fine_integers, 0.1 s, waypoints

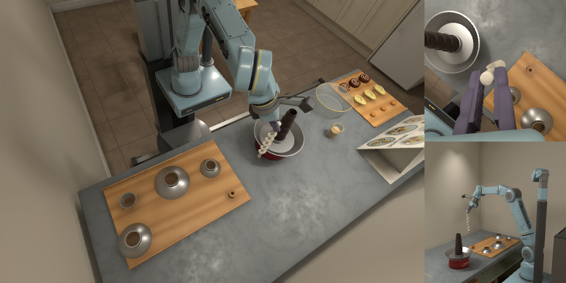R 634 -9 366, 35 41 -84, 76 -64 0, 12. Base. Camera 817 -353 831, -41 31 -86, 50 86 8
63356,-859,36601,-25451,-11855,-7492,1239,0,0,0

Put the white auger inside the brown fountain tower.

61639,3451,40205,-24865,-12550,-7368,27,-6,22,0
